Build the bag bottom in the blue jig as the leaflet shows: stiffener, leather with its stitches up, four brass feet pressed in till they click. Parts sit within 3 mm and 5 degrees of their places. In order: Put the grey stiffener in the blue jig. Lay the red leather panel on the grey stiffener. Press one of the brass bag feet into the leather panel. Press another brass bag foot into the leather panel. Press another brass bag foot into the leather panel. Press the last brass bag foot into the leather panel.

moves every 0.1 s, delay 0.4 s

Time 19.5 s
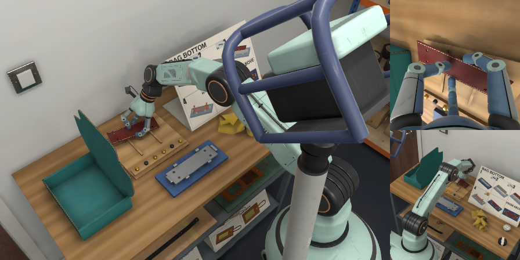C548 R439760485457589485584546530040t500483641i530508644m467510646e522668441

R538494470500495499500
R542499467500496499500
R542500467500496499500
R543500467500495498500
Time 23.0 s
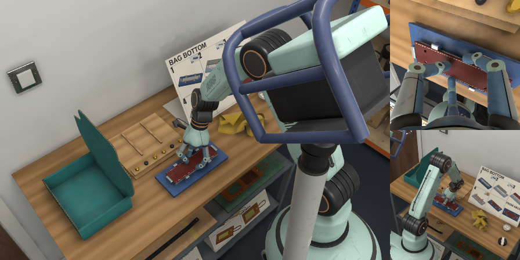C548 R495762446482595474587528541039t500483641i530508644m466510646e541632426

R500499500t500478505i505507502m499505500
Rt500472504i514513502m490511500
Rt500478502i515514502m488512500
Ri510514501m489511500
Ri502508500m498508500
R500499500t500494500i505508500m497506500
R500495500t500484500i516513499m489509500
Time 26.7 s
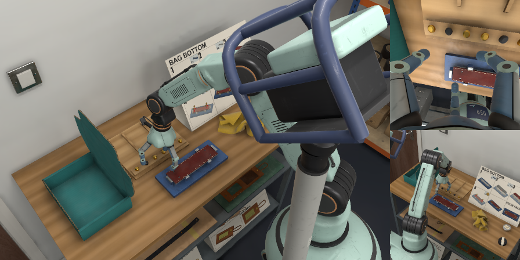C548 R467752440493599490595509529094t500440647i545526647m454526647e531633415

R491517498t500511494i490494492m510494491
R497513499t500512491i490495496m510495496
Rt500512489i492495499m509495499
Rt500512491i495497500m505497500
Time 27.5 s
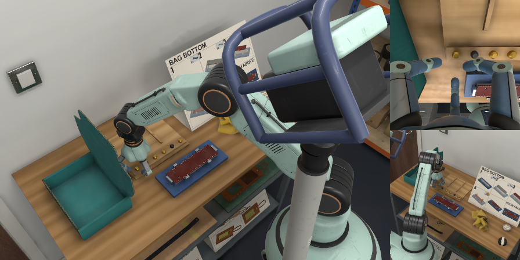C548 R450760436500600500598500519039t500466637i521512633m479512633e516647412

Rm501499499
Rt500504499i496498498m504498498
R500501501t500501500i499500499m501499499
R497505504t500503499i496498498m504498498
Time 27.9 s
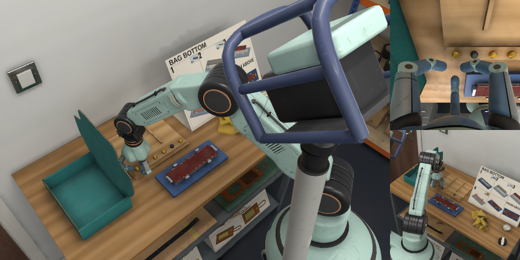C548 R450760436500600500598500519027t500475633i517509633m483510633e516647412

R494508508t500500501i501501501m499501501
R493512509t500502501i502501501m498501501
R493513509
R496512505
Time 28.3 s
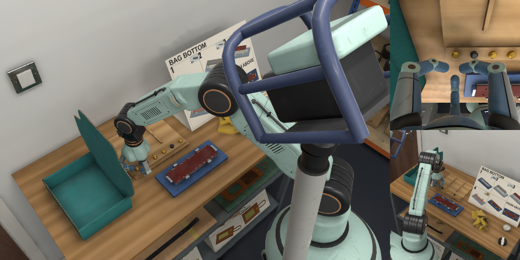C548 R450761436500600500598500519021t500479632i515509632m485509632e516647412

R499509501
R500505500
hold
R500500500
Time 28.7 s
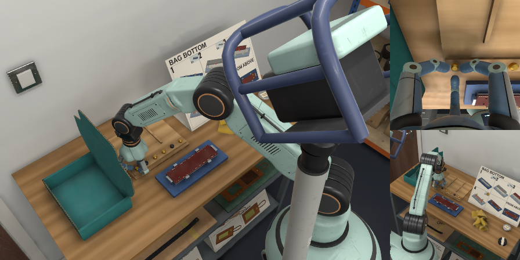C548 R447765440500600499598500519022t500481633i516509632m484509632e513652414

Rt500505500i496498500m504498500
hold
Rt500505500i496497500m504498500
Rt500505500i496497500m504497500
Ri496497500m504497500
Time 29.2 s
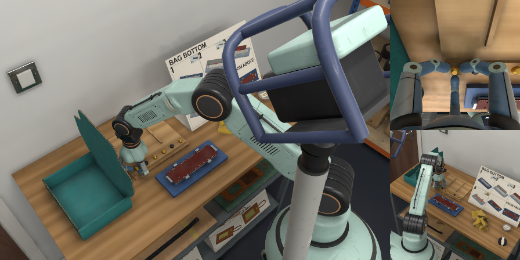C548 R447767440500600500598500519022t500481633i516509633m483510633e512654415

Rt500501498i497499498m503498498
Rt500505495i493496494m507496494
Rt500508493i488493490m512493490
Rt500509494i488493490m512493490
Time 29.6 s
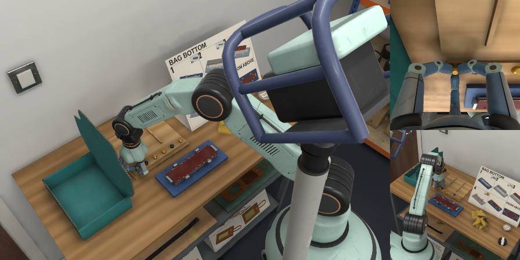C548 R447767440500600500598500519012t500487634i512507633m488507633e512654415

Rt500509494
hold
hold
R500495500
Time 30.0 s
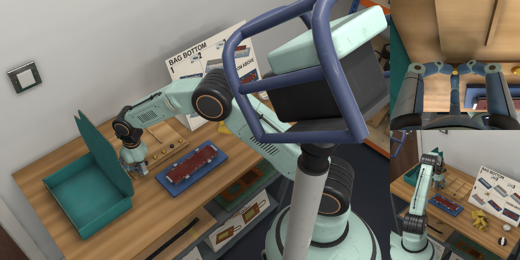C548 R447767440500600500598500519010t500487632i511506632m488507632e512654415

R500488500
R500477500
R502470501500499499500
R510472503500496500500
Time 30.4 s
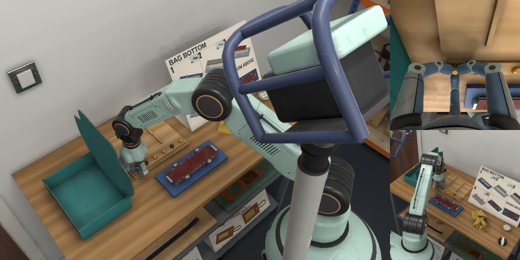C548 R447767440500600500598500519010t500487632i511506632m488507632e512654415

R519482506500492500500
R529490510500487500500
R537497512500484499500
R541499512500482499500
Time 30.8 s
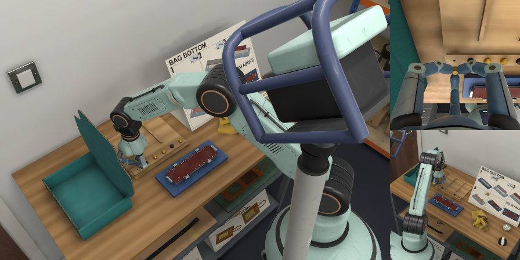C548 R448757440500600500598500521010t500487632i511506632m488507632e515649413

R541500513499482500500
R541500513499482500500
R540500513500483499500
R540499513500483500500
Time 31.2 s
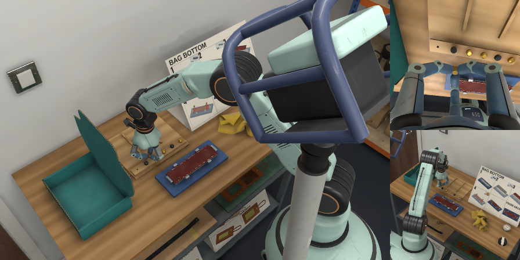C548 R461753445500600500592500540010t500487632i511506632m488507632e523640414

R540499513500482500500
R541500512500482499500
R540500512500483499500
R538500512500483500500
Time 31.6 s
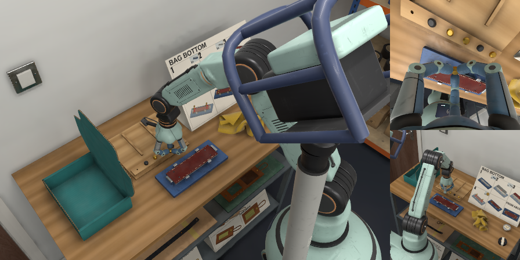C548 R479753451500600500578500563010t500487632i511506632m488507632e532633417

R535501511500483500500
R527505508500488499500
R519510506500492499500
R510514504
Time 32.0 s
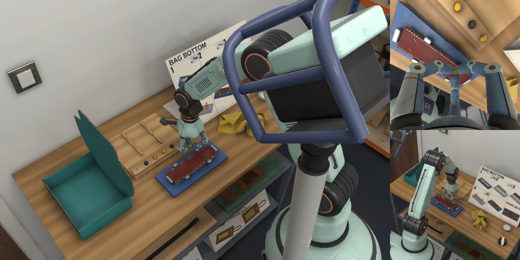C548 R496753456500600500558500581010t500487632i511506632m488507632e541628418

R504514501
R501508500
R500502500
hold
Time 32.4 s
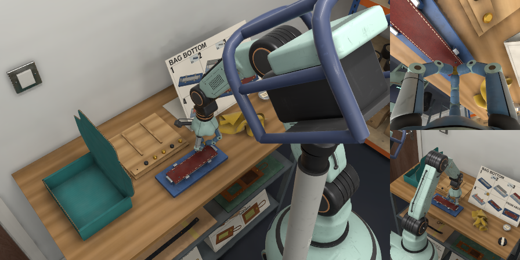C548 R507756460500600500544500590010t500487632i511506632m488507632e546626420

hold
hold
R500505500
R500510500
R500511500
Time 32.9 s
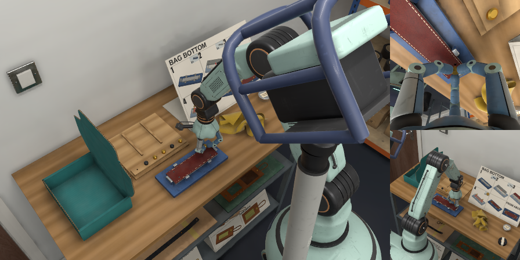C548 R508759460500600500544500590010t500487632i511506632m488507632e544628422

R500509500
R500505500
hold
hold
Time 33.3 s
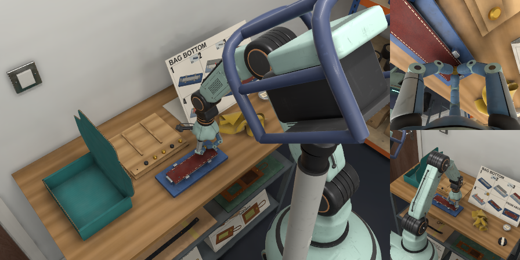C548 R508762460500600500544500590010t500487632i511506632m488507632e543629423

R500503500t500510493i486491488m514492488
R500506500t500511492i484490486m516491487
R500508500m516491487
R500510500
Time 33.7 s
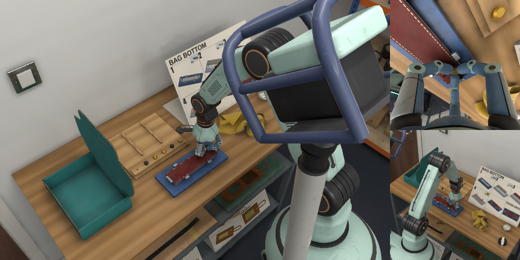C548 R508764460500600500544500590010t500487632i511506632m488507632e542631424

Rt500512492i484491487
hold
R500505500
R500502500
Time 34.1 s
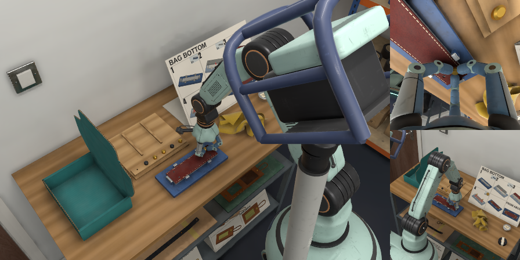C548 R508764460500600500544500590010t500487632i512506631m488506631e542631425

R500499500
R500496500
R500496500
hold
R500499500
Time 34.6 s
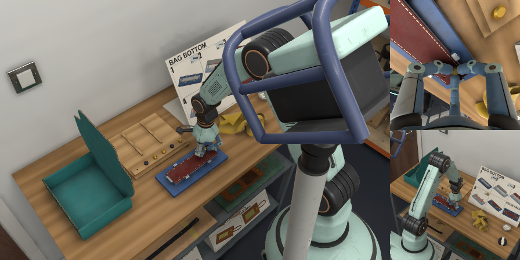C548 R508764460500600500544500590010t500487632i512506631m488506632e542631424

hold
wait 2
R500501500
R500503500t500509493i487493490m513493490
R500503500t500503498i495497497m505497497
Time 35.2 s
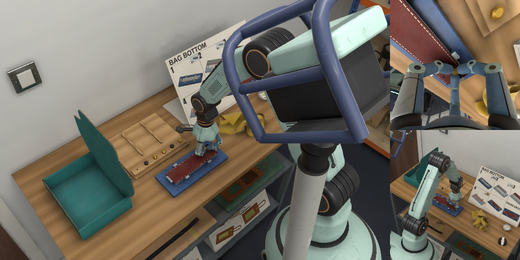C548 R508763460500600500544500590010t500487632i512506632m488507632e543630424

R500502500t500499500i501500500m499500500
Rt500497500i503502500m497502500
Rt500495500i504503500m496503500
hold
Rt500497500m498501500
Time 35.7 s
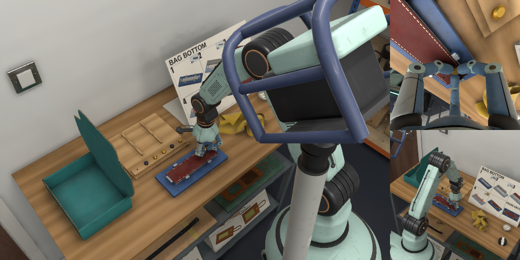C548 R508764460500600500544500590010t500487632i512506632m488507632e542631424

R500499500
R500493500i501500500
R499486500m499500501
R495477499500501500500i501500501
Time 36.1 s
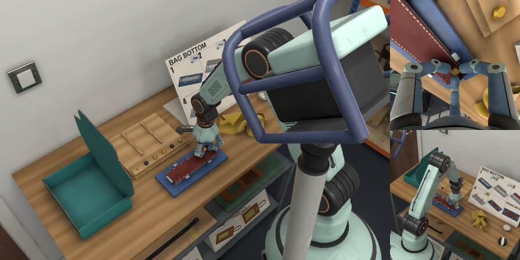C548 R508764460500600500544500590019t500482632i515509632m485509632e542631424

R490473497500504500500
R483481496500510500500
R478493495500515500500
R473499494500518500500
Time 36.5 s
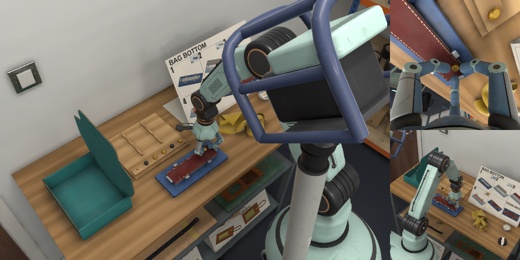C548 R507760460500600500544500590021t500481632i516509632m484509632e543629423

R471500493500519500500
R470500492500519500500
R471500492500519500500
R470501492500519500500
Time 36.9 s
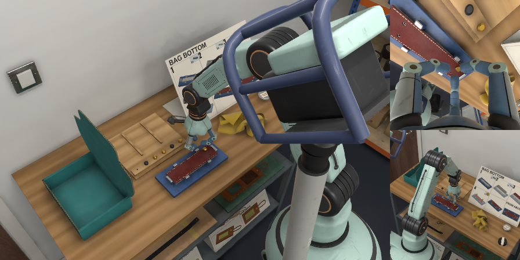C548 R499753458500600500559500581022t500481632i517509633m484509633e544627419

R470500493500518500500
R470500493500518500500
R471500493500519500500
R474501493500519500500
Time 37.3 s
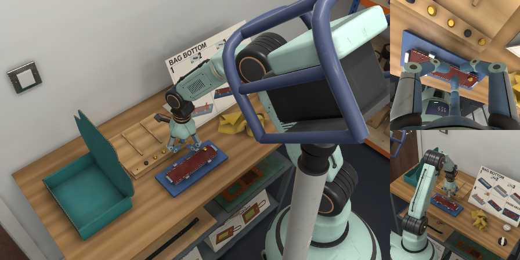C548 R488753455500600500577500563022t500481632i517509633m484509633e538630418

R478503494500517501500
R481508495500513501500
R484514496500508500500
R489516498
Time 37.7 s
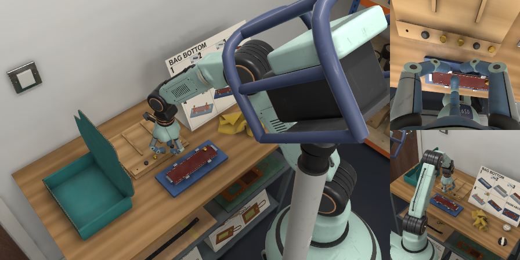C548 R474753451501600500593499536022t500481632i517509633m484509633e531635417

R496515499
R500509500
hold
R500500500
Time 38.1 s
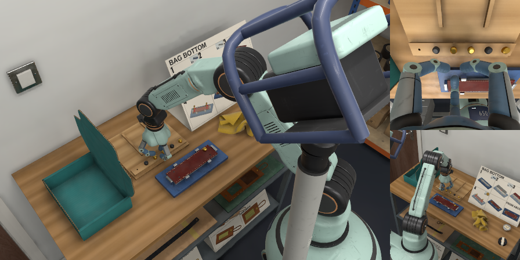C548 R466758449501600499598499520022t500481632i517509633m484509633e525640417

hold
hold
R497503504
R494507508
R492510510
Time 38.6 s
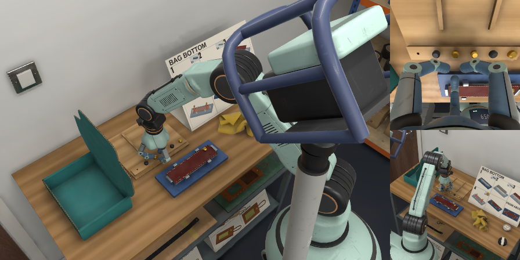C548 R465761449500600500598500520022t500481632i517509633m484509633e523642418

R492512510
R495512506
R498510502
hold
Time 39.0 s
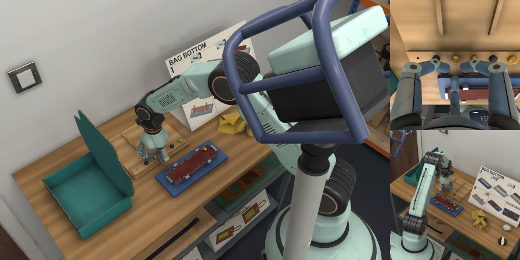C548 R464763451501600499598500520022t500481632i517509633m484509633e522644419

R500501500
R500500500
Rt500505501i495498500m505498500
hold
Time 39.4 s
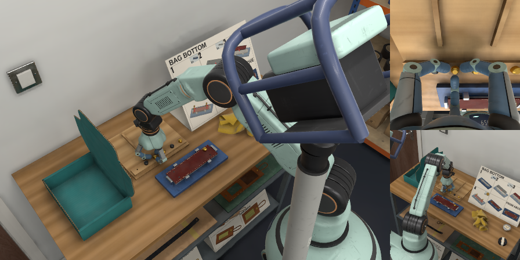C548 R462767453501600499598500520022t500481632i517509633m484509633e519649421

Ri495497500m505498500
Rt500505500i495497500m505497500
Rt500502500i499499500m501499500
Rt500503497i495497496m505497496
Rt500506494i490494491m510494491
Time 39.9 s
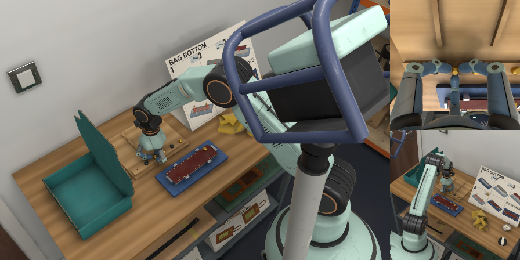C548 R462767453500600500598500520015t500485633i514508633m487508633e519649421

Rt500509492i486492488m513492488
Rt500509494i487493490m512493490
hold
hold
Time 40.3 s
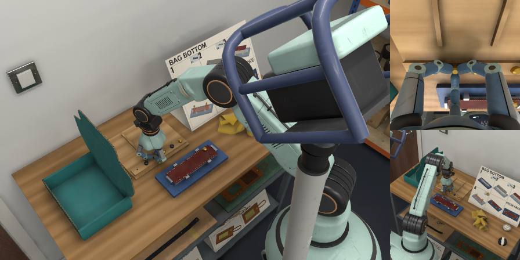C548 R462767453500600500598500520010t500487633i511507633m489507633e519649421

R500495500
R500488500
R501477500
R504470500
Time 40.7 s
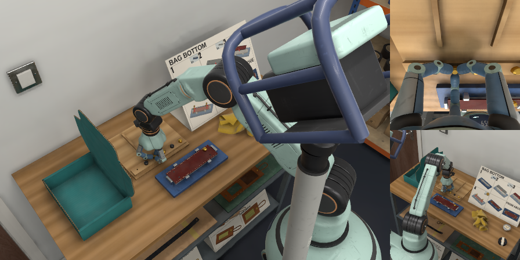C548 R462767453500600500598500520010t500487632i511507632m489506632e519649421

R517473501500499500500
R534481501500498500500
R546490501500497500500
R551496500500496500500
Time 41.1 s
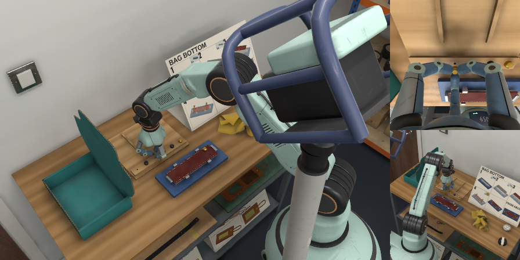C548 R462760454500600500598500520010t500487632i511507632m489506632e521646420

R552500500500496500500
R552500500500496499500
R553499500499496499500
R551500500499497499500
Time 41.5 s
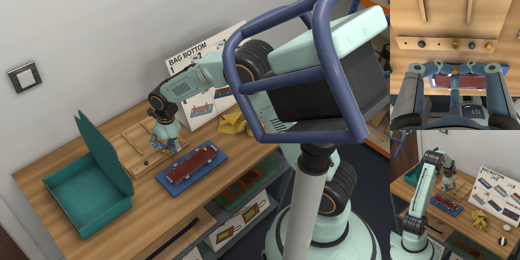C548 R475753454500600500597500523010t500487632i511507632m489506632e531635418

R543505500500497499500
R532511500500497499500
R519514500
R507513500
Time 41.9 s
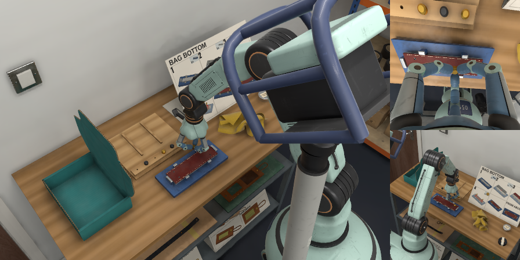C548 R501753454499600500596501529010t500487632i511507632m489506632e543626417

R501508500
hold
hold
hold
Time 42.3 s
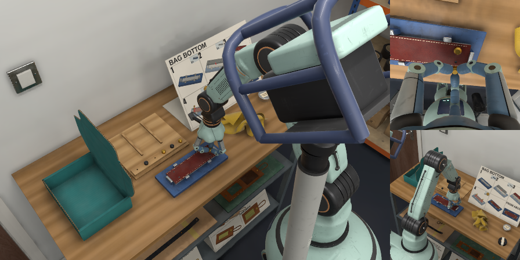C548 R513758454500600499595500532010t500487632i511507632m489506632e548624418

hold
R500505501
R500510502
R500511501
R500508501
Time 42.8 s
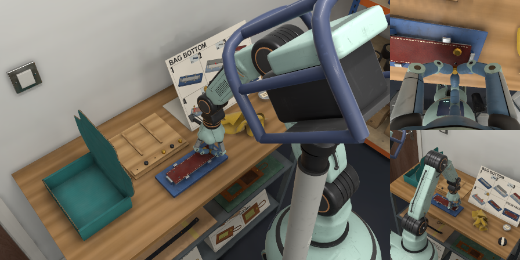C548 R513759454500600500595500532010t500487632i511507632m489506632e547625419

R500505500
hold
hold
R500503500t500510493i485491488m515492489
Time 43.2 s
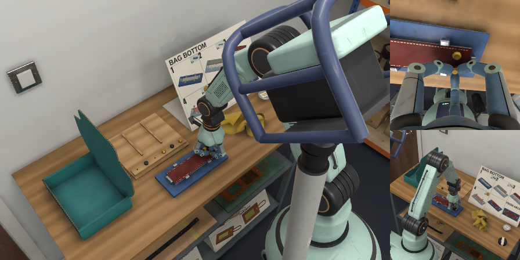C548 R513763455500600500595500532010t500487632i511507632m489506632e545627421

R500505500t500511492i484491486m516491487
R500508500t500512492
R500510500i483490486
Rm517491486
R500508501500500500500
